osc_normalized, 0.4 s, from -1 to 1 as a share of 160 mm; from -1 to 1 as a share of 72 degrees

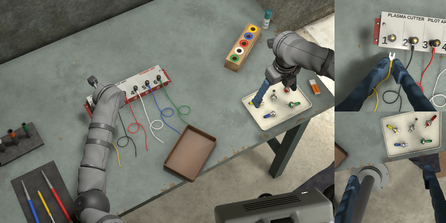R 470 -369 234, 0 0 -100, 0 -100 0, 124. L 738 121 74, 33 0 -94, -2 -100 -1, 5. Camera -113 305 1624, 43 -21 -88, -45 -89 0

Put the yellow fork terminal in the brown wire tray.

[0.000, 0.000, 0.000, 0.000, 0.000, 0.000, -1.00, -0.121, -0.031, 0.542, 0.048, 0.054, -0.153, 1.00]
